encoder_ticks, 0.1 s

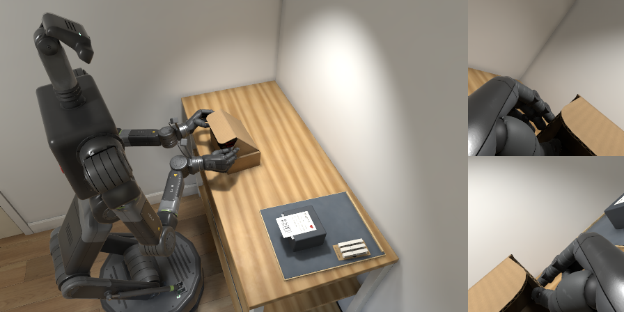R joints 8 12 -52 103 -77 -72 156, 465 -69 126, 95 29 -13, 31 -92 25, 0, tips 17 39 125, 17 54 126, 6 45 63, -10 43 55, -22 41 51. L joints -1 19 -32 109 -70 -40 156, 488 125 125, 85 -52 -14, -53 -81 -25, 19, tips 15 -30 124, 21 -64 125, 4 -64 125, -12 -64 122, -27 -66 109. Torso joints 348. Base. Camera 22 -883 1048, 33 61 -72, 87 -49 -1
2136,2183,1455,3220,1170,1224,3828,0,17,39,125,17,54,126,6,45,63,-10,43,55,-22,41,51,2038,2264,1679,3284,1248,1589,3818,19,15,-30,124,21,-64,125,4,-64,125,-12,-64,122,-27,-66,109,348,0,0,2048

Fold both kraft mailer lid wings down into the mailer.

2136,2184,1456,3219,1179,1229,3823,0,17,55,119,19,38,120,6,45,63,-10,44,55,-22,41,51,2041,2262,1679,3278,1247,1591,3820,17,15,-30,124,21,-62,125,4,-63,126,-12,-64,122,-27,-66,109,348,0,0,2048
